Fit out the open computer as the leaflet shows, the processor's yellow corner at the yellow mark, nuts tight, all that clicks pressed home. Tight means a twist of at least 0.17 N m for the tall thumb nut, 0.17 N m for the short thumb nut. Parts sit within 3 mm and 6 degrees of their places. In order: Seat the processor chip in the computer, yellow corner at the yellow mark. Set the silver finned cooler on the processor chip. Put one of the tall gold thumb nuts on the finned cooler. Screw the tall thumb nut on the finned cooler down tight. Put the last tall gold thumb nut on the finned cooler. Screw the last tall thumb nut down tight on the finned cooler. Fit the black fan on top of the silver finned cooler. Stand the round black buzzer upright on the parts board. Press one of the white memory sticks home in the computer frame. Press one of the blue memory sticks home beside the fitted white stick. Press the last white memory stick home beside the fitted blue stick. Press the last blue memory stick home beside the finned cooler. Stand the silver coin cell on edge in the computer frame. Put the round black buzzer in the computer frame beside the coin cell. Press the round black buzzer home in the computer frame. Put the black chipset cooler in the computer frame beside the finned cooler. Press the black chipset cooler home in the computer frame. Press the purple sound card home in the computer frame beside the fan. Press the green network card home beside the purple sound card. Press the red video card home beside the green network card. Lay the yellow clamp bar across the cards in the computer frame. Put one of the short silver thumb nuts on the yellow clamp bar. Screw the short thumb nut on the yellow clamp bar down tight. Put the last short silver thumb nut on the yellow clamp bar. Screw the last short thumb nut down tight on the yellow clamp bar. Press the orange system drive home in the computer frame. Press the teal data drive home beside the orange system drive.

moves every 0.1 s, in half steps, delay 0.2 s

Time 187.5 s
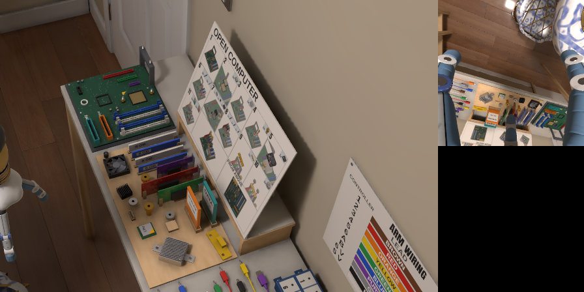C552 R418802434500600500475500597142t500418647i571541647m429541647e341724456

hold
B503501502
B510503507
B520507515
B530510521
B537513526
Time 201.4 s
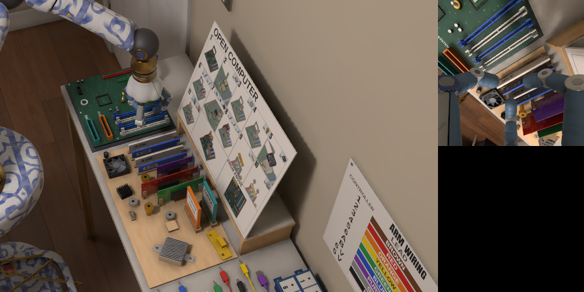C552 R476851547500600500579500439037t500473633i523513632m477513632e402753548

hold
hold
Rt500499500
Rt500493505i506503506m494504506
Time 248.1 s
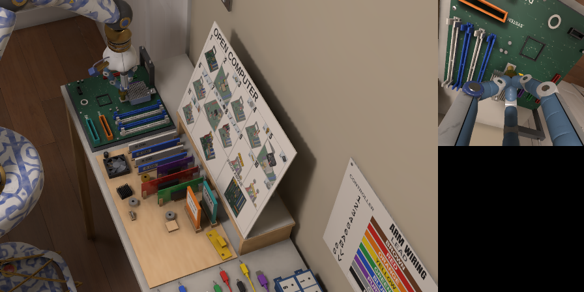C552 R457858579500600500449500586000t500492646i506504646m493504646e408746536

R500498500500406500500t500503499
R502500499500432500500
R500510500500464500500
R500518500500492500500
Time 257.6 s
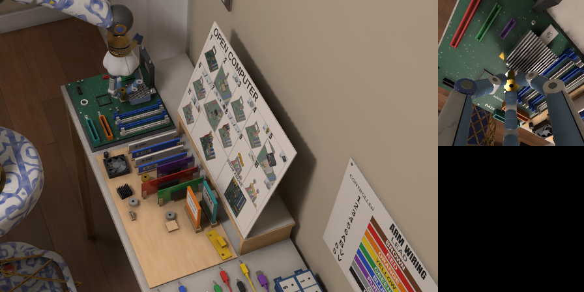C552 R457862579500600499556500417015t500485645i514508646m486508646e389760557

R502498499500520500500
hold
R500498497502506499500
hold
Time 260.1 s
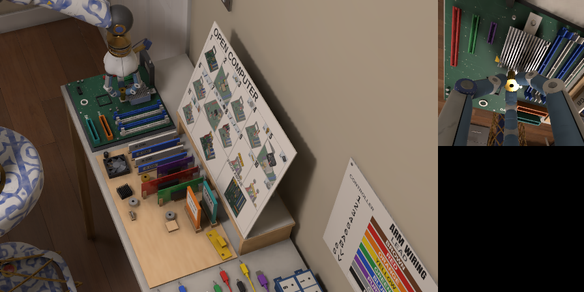C552 R457862579500600500525500403015t500486645i514507646m487508646e387763559

R502498499500516500500
hold
hold
Rt501523485i465486473m528478475
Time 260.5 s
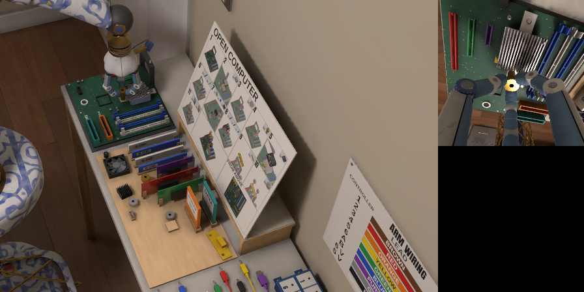C552 R457862579500600499517499401015t500486645i514507646m486508646e387763559

Rt500508496i487496494m511491494
Rt500499500i500501500m500500501
Rt500499500i501501500m499501500
Rt500499500i501502500m499500500
Rt500499500i501502500m499500499
Rt500498499i502502500m498500499
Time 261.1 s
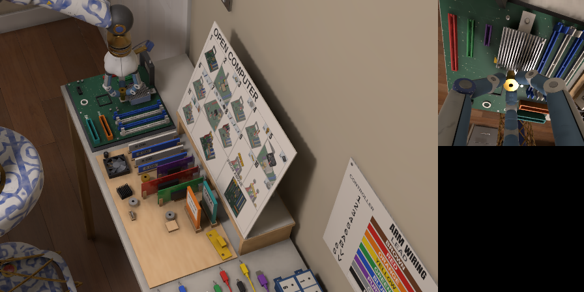C552 R457862579500600499516500401021t500482646i516507646m484510647e387763559

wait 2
Ri501501500m499501500
Rt500499501i501501500
Ri501502500
Rt500498501
Rm499500500
hold
R499496498
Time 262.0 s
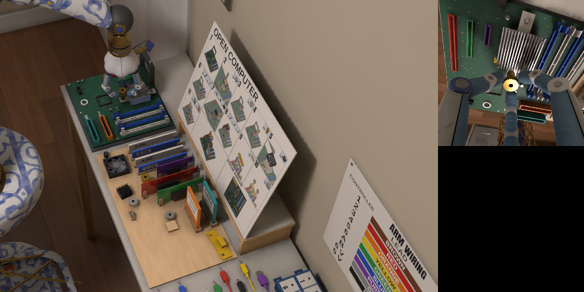C552 R457862579500600499516500401027t500479646i519511646m482511646e387763559

R500482497
R503466495500494500500
R511452470500468500500
R519448439500440500500
R527460415500418500500
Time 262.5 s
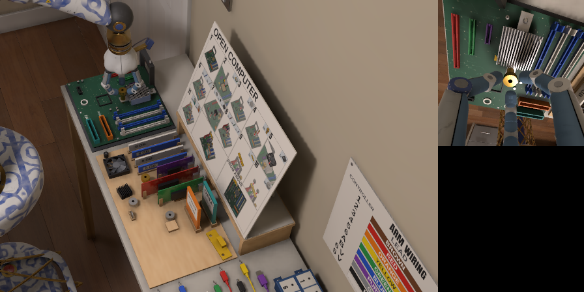C552 R457857578500600500520500402028t500478646i519511646m481511646e387759556

R531480404500404500500e538450446
R531490399498398501500
R532490396497396500500
R531490399499396498500
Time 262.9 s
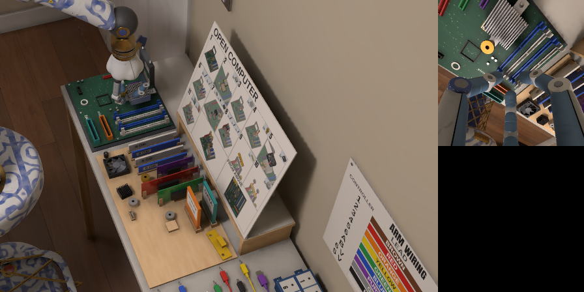C552 R463851559500600500574500432028t500478646i519511646m481510646e394747544

R531490399500396500500
R531490399500396500500e543472436
R530492397500396500500e538480440
R531500399499396498500
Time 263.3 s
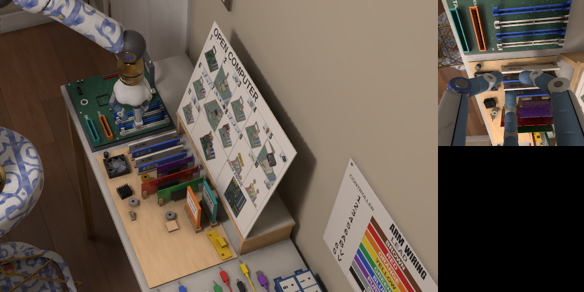C552 R470849537500600500600500502028t500478646i519511646m481510646e404739529

R530510403497400500500
R525532422497420500500
R517552446500446500500
R509554471500470500500
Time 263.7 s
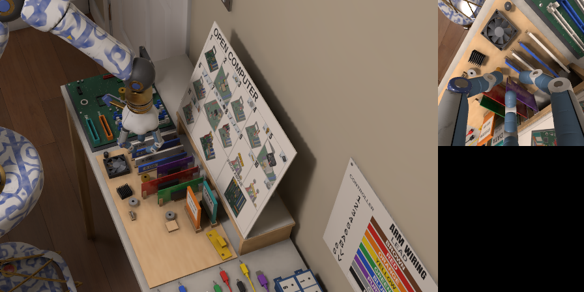C552 R476850516500600500573500569028t500478646i519511646m481510646e413738518

R504544489499488498500
R499528498
R499514498
R500504500
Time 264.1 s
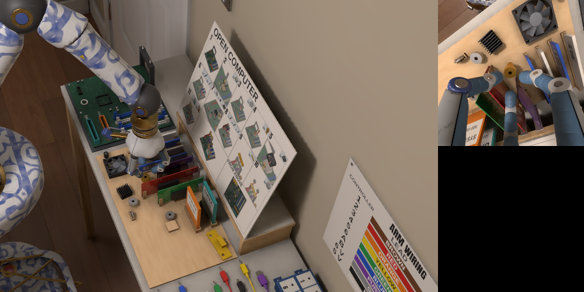C552 R478861511499600500558500582028t500478646i519511646m481510646e420741518

hold
hold
hold
R500510500
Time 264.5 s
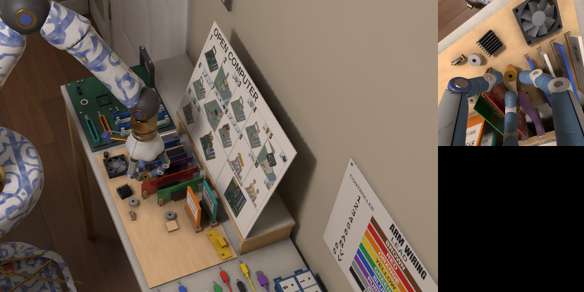C552 R478862511500600500558500581028t500478646i519511646m481510646e420742518

R499522498
R499526498
R500522497
R500514500500498500500
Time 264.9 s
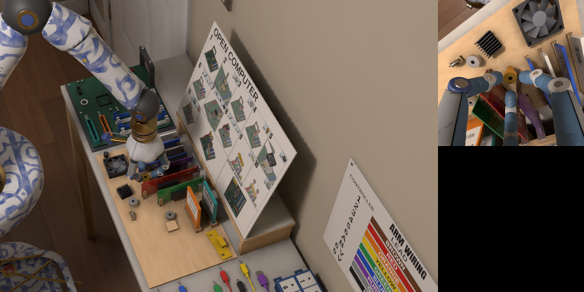C552 R478865511500600500558500581028t500478646i519511646m481510646e422743519

R500508500
R500504500
hold
hold
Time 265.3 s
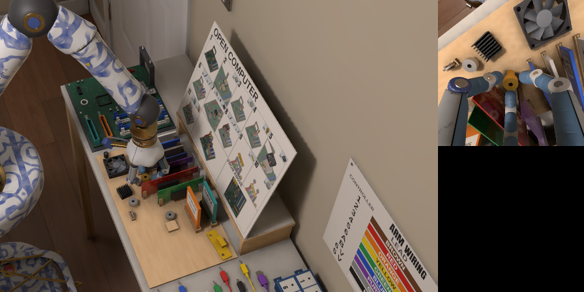C552 R478868511500600500557500582028t500478646i519511646m481510646e424744519

Rt500502500i498499500m501500500
Rt500504500i496498500m503499500
hold
Rt500504500i496498500m503498500
Rt500504500i496498500m503498500
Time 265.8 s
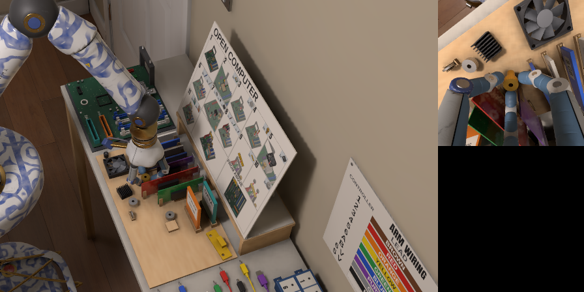C552 R478868511500600500557500582022t500481646i516509646m483510646e424744519

Rt500499500i499499500m503498500
Rt500503498i495497497m504498498
Rt500511494i485491491m513492492
Rt500520490i477487485m522488486
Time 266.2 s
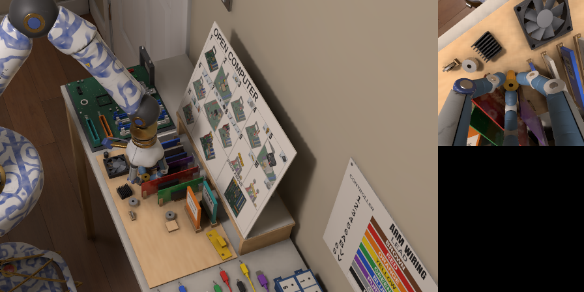C552 R478868511500600500557500582020t500482647i515508647m485509646e424744519

Rt500521489i475486483m524486484
hold
hold
R500484500
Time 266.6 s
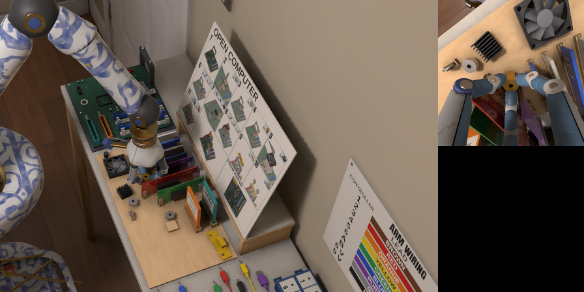C552 R478868511500600500557500582016t500484646i513508646m486508645e424744519

R500462500
R500432500
R500410506500492500500e450464488
R499408527500470500500e448466489
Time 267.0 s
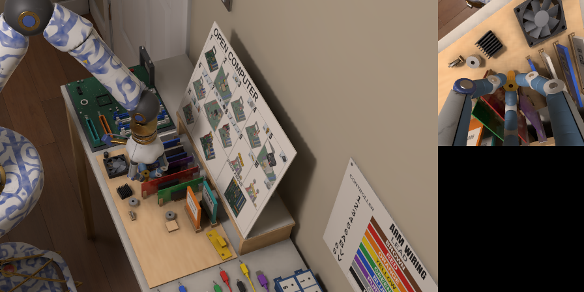C552 R478860511500600500557500582016t500484646i513508646m486508645e419741517

R499420554500444500500
R499452575498422501500
R498484586498408501500
R499504594500402500500
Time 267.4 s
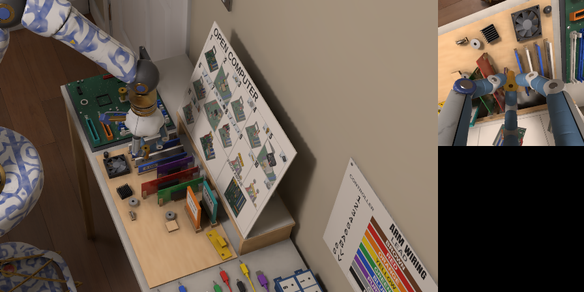C552 R478844521500600500524500597016t500484646i513508646m486508645e410735515

R497510595500400500500
R498514592500400500500
R499516594503400500500e516522528
R498514592503402500500
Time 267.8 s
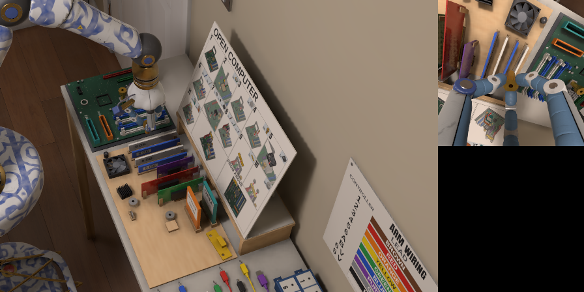C552 R477846541500600499452501588016t500484646i513508646m486508645e413738519

R496512593502402499500
R498512592502402499500
R498514592502402499500
R498514592500400500500i477485484
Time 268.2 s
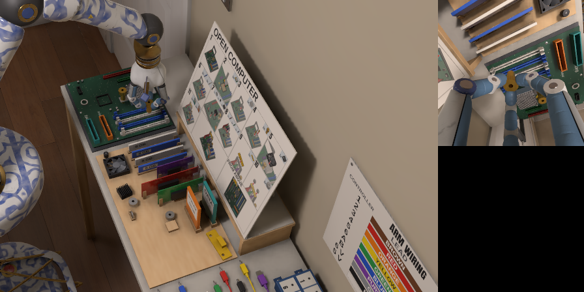C552 R477849560500600499406500534016t500484646i513508646m486508645e417743525

R498516592502402499500
R499522588503406500500e526542533
R499526578503418500500e528544529
R499530551502446499500e530536514
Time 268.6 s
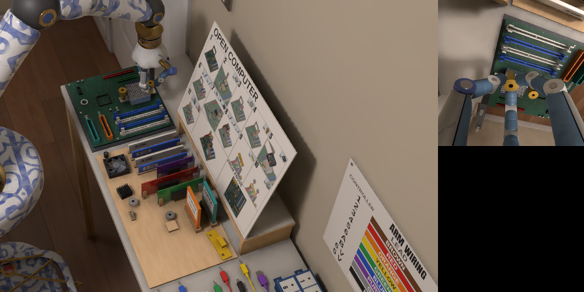C552 R477853580500600499407500463016t500484646i513507646m486508645e423752532

R500530521502474499500e526524499
R500522506e519512494
R501512502e510506494
R500506500e505502496
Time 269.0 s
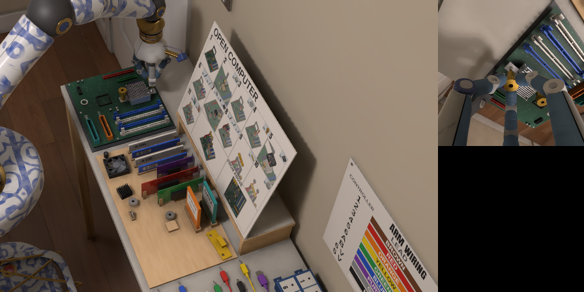C552 R476859587500600499420500440016t500484646i514507646m486508645e429758533

hold
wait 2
R499502498
R499506498e509504495
R500510497e512506492
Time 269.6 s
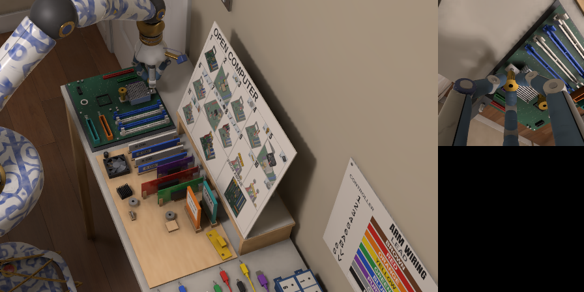C552 R476859587500600500420500440016t500484646i514507646m486508645e429758533

R502510499e510506496
R500508500e507506499
R500504500
hold
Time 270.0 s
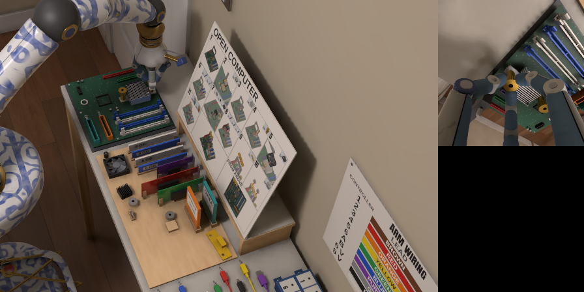C552 R476862587500600499420500440016t500484646i514507646m486508645e431759532

hold
R498502501500516500500t500523486i472484479m527484479
R498502501500538500500t500530480i465480469m535479469
R500502500500560500500t500531478i463479466m536479467
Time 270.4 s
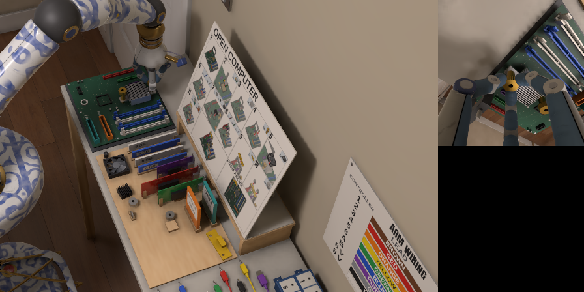C552 R477862587500600500419500441016t500484646i514507646m486508645e431759532

R500500500500574500500
R500500500500568500500m535478467
R500500500498550501500t500524486i470483477m528482478
R500500500498526501500t500508496i488494494m511493494
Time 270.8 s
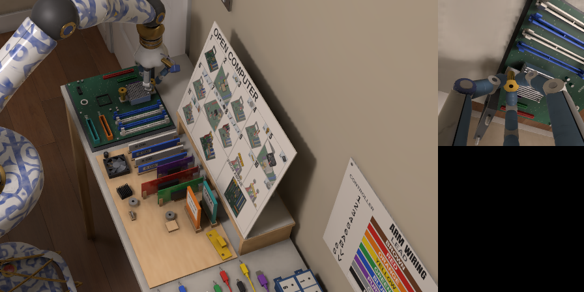C552 R477862587501600500402500482015t500485645i514507645m487509645e429759534

R500500500500510500500t500499500i500500501m500500501
Rt500499500i501500500m499500500
R500502500t500499500i501501500m499501500
Rt500499499m499500499
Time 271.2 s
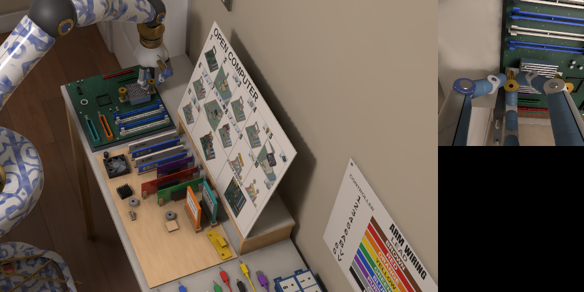C552 R476862587500600499400500500018t500483646i515508646m486509646e428759535

Ri500500499
hold
hold
hold
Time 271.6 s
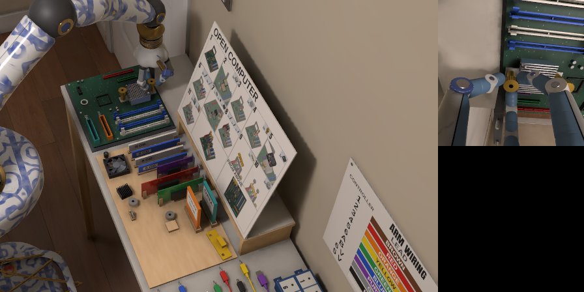C552 R476862587500600499400500500021t500482645i516508646m484510645e428759535

R500482500
R500466500t500499502i499500501m499500502
R499472498t500501502i501502501m501499502
hold
R500500500t500504500m504497500
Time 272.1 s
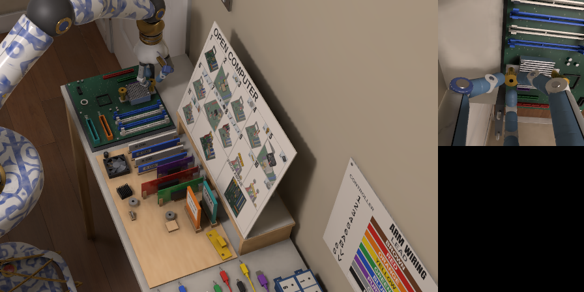C552 R476858587500600499400500500022t500481646i516509646m483510646e427757534

Rt500505500m505497500
Rt500505500m505497500
Rt500505500m505497500
Rt500505500m505497500
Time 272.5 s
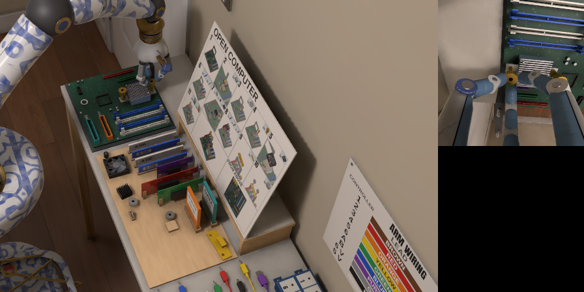C552 R476858587500600499400500500016t500486647i517510647m488507647e427757534

Rt500505500m505497500
Rt500505500m505497500
Rt500505500m505497499
Rt500506496i491495496m509494494
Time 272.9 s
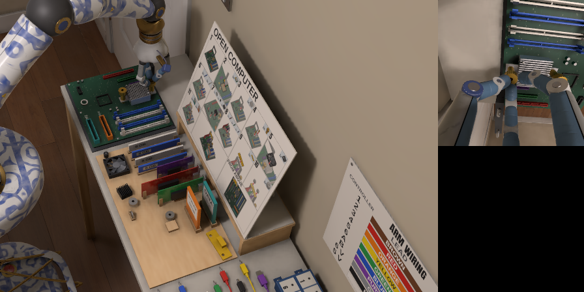C552 R476858587500600499400500500009t500492647i517510647m493504647e427757534

R500500500t500512493i484490492m516490489
R500510500t500503499i497498500m502498499
R500518500500502500500t500502501i501500503
R500516500500522500500t500501501i501501504
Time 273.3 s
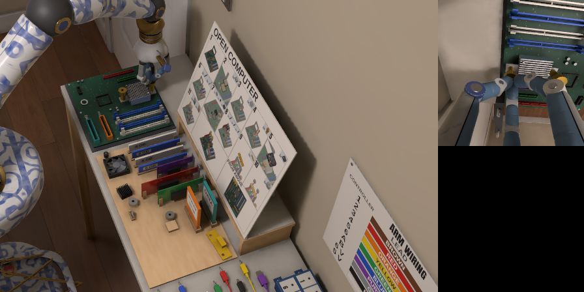C552 R476858587500600499400500500000t500494646i509505643m496505647e428758534

R500516500500548500500
R500516500498580501500t500501500i496498500
R499516498498604501500i494497499e481506527
R500516500498614501500t500506497i491495495m506493496e478508530
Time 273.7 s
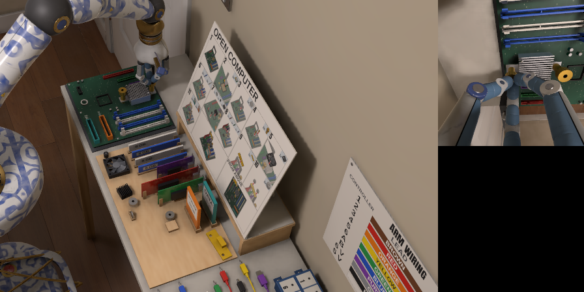C552 R477859587501600500405501532001t500495647i511506648m496506647e426758536

R500516500498616501500t500518488i475486482m521484482e480510528
R500516500500618500500t500529478i463479465m533478465e480510525
R502516499500618500500t500532473i460478458m537476458e481510524
R504514499500616500500t500530475i461479460m534475460e483512526
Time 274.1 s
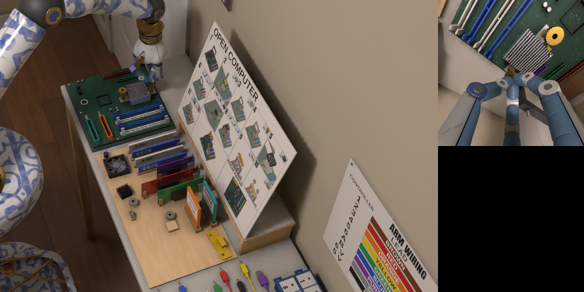C552 R476859587501600499461501592000t500497645i510504647m498506645e421758541

R507512499500616500500t500529476i462481461e483512526
R507512496500618500500t500528477m531473462e481512524
R506512495500618500500
R506510495497616500500i461484463m526473466
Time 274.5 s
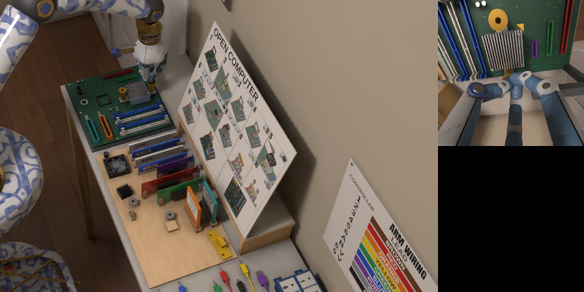C552 R476859588500600500543500590000t500500643i510499645m506509642e417760546

R503500497500616500500t500516486i473500479m510476480
R500498500500616500500t500513489i476502482m507476483
R499500498500614500500t500513489i474501481m508476483
R500502500500614500500t500482511i505520510m474495515e477516525
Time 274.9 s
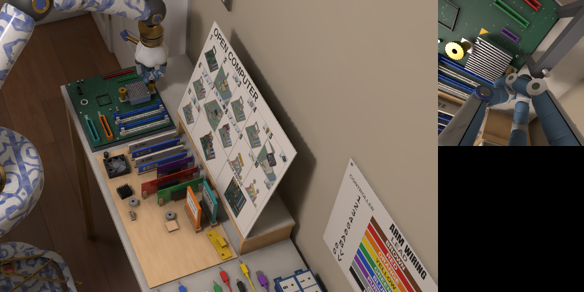C552 R476860587500600500597500526021t500514635i501484636m523507631e413762550

R500500500500616500500m473495516
R500500500499616498500i503520508
R502500499500616500500
R499506498500616500500i497516504
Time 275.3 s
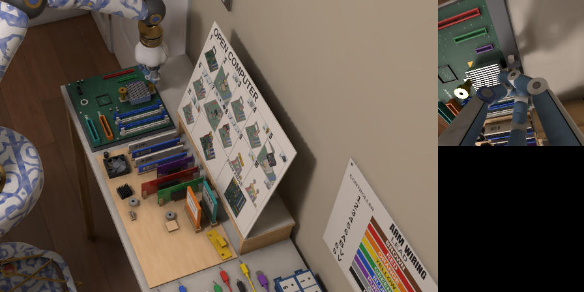C552 R477860587500600499583499445010t500506641i508487643m516506637e409765554

R499506498500614500500e481524521
R497506500500614500500
R498506501500616500500
R500506500500616500500
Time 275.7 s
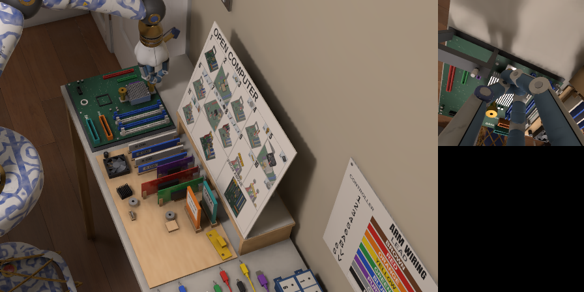C552 R476860587501600500514500401009t500505641i509488643m516506638e405769558

R498506501500612500500
R498508501500592500500
R498506501501566502500e492520512
R497506503501536502500
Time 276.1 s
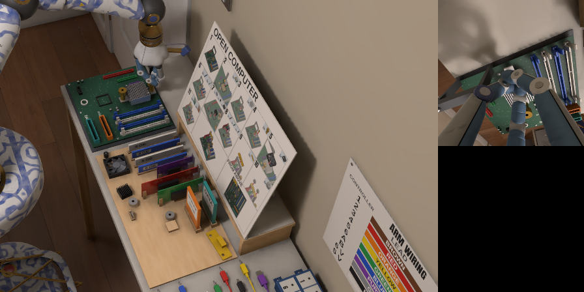C552 R477860587501600499439500421009t500505641i509489644m516506638e403773561

hold
hold
hold
R497496503
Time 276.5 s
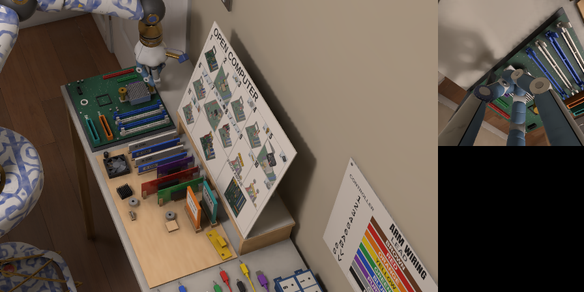C552 R476860587501600500427500431008t500505642i509489644m515506638e402774562

R497486503498494501500t500491505m481496508
R498486501500474500500
R500492500500448500500
R500498500500418500500m488496505
R500500500500394500500
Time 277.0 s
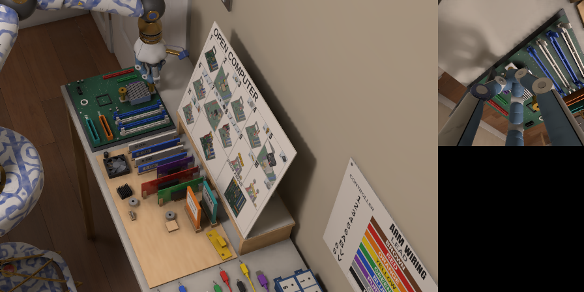C552 R476858587500600500437500423001t500498645i512494647m508506641e402772561

R500500500500384500500
R500498500500382500500t500511494i477499488m504486494e514482485
R500500500500380500500t500521485i465492474m516479481
R499498498500380500500t500518487i467494478m513481484
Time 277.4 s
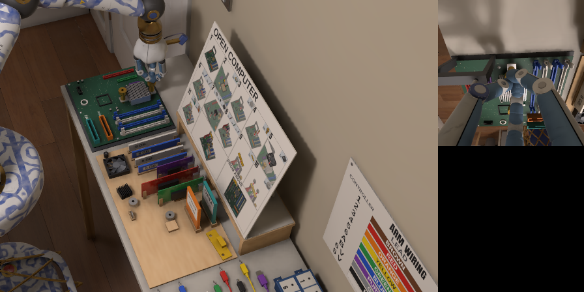C552 R476858587500600499508499400001t500498645i512494647m508507642e405768558

R500498497500380500500t500511492i476498486m505485492
R500498500500380500500t500503498i485505495m496488499
R500500500500380500500t500499501i490508499m491491503e518488484
R500500500500382500500t500493503i498512503m484495507
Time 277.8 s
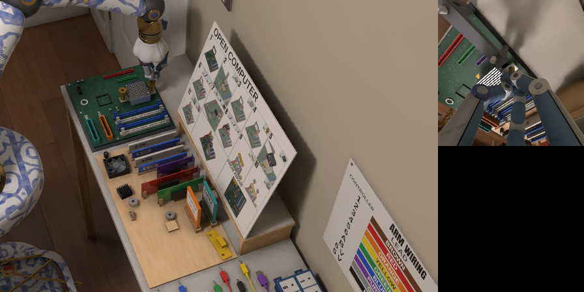C552 R476858587500600499582499443006t500504642i506489642m514507638e409763553

R500500500500382500500t500491504i498513503m482496508
R500498500500382500500i497512502
R500500500500380500500
R500500500500380500500
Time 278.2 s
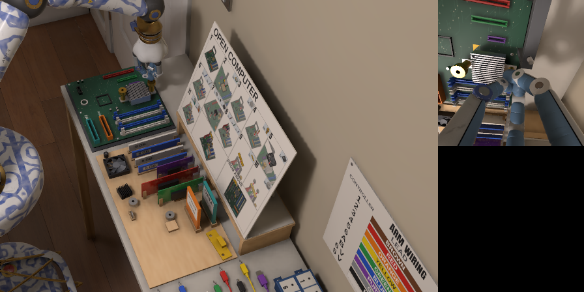C552 R476858587501600500596499527002t500500645i512492646m511506640e413760549

R500500500498380501500m488498505e520494483
R500498500498382501500
R498498501500382500500t500498500i493506499m490497503
R500498500500382500500t500500499i491505498m493496502
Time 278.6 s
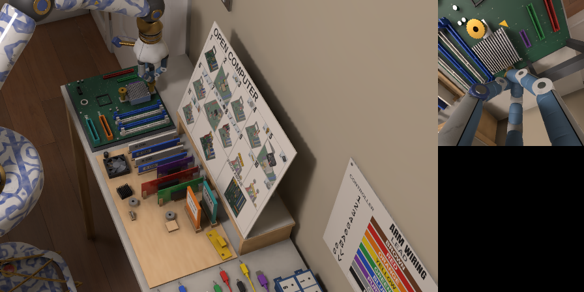C552 R476858587500600499540501592001t500497646i512495647m506507642e417759545

R500500500500380500500i491504497m494496501
R500500500500384500500e518498481
R500500500500406500500
R498500501500432500500
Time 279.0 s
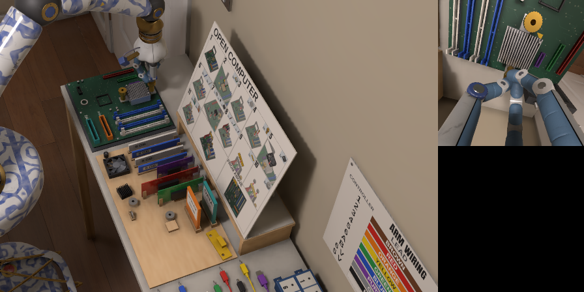C552 R476858587500600499455501589000t500497645i512495647m506506641e422757540

R500508500500464500500t500499500
R502516499500492500500i492505498m494497502
R500516500500522500500
R500514500500552500500t500499500
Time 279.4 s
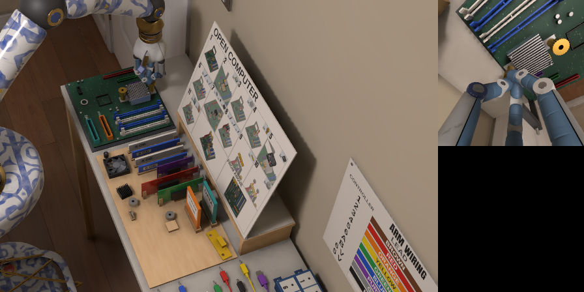C552 R476859587500600499422501563000t500497645i511495646m506506641e423758539

R502512499501584502500m493498503
R500512500501608502500i493506500
R500512500500620500500i494507500e477510528
R498512501498622501500t500499501e474512531
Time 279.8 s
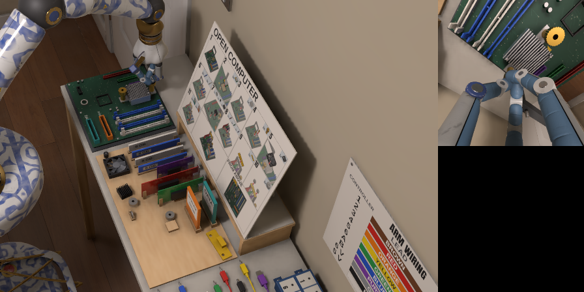C552 R476859587500600500457500590001t500497644i511493645m506506641e421758541

R498512501498622501500e477512528
R498512501500622500500t500504498i487503496m500494499e478512524
R498512501500622500500t500517489i472495482m514485486e477512522
R498512501500622500500t500527478i461489465m525478470e477514525
